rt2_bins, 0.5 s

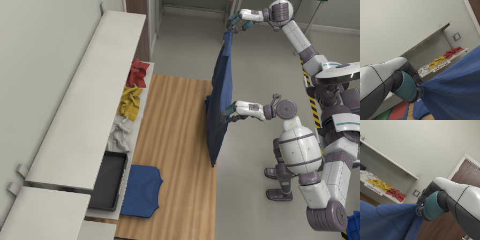R 710 -222 1332, 57 2 -82, 82 4 57, 0, tips 23 52 152, 30 72 155, 6 68 153. L 702 281 1222, 48 0 -88, -88 -1 -48, 1, tips 23 -50 151, 30 -71 154, 6 -72 154. Base. Camera 905 1023 2194, 1 -59 -81, -99 -11 7

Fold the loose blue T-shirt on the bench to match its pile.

0 101 127 202 129 104 124 255 128 128 128 128 128 128 128 128 128 105 128 202 130 105 128 255 128 128 128 128 128 128 128 128 128 128 128 128
